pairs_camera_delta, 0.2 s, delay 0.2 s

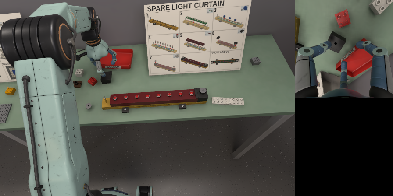R -198 -144 885, 7 52 85, -4 -85 53, 72, tips 0 -44 147, 38 22 147, -38 22 147. Base. Camera 722, -7 -52 -85

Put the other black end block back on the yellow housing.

position x=+0 y=+4 z=+5 rotation rx=+0.0 ry=+0.0 rz=+0.1 grip=+1 thumb thumb_x=+0 thumb_y=+0 thumb_z=+0 index index_x=+0 index_y=+0 index_z=+0 middle middle_x=+0 middle_y=+0 middle_z=+0 | base forward=+0 left=+0 turn_left=+0.0
